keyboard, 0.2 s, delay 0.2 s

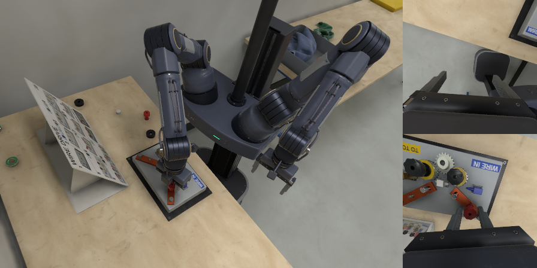R 23 859 465, 0 100 0, 81 0 -59, 37. L 354 796 479, 0 100 0, -76 0 65, 110. Base. Camera 1791, 11 77 63, 99 -15 0

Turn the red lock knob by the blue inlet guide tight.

R> e24 x17
